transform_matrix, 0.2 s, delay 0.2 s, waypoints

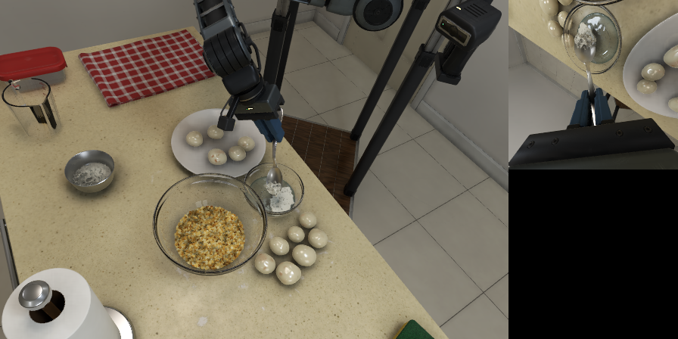R 703 -155 146, -10 51 -86, -16 -86 -49, 12. Camera 1264 -128 717, -62 -6 -78, -24 96 12
matrix: 0.982 -0.164 -0.097 0.703 -0.092 -0.856 0.509 -0.155 -0.166 -0.491 -0.855 0.146; gripper: 0.012

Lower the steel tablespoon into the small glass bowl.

matrix: 0.899 -0.409 -0.158 0.714 -0.212 -0.721 0.659 -0.155 -0.384 -0.559 -0.735 0.152; gripper: 0.000
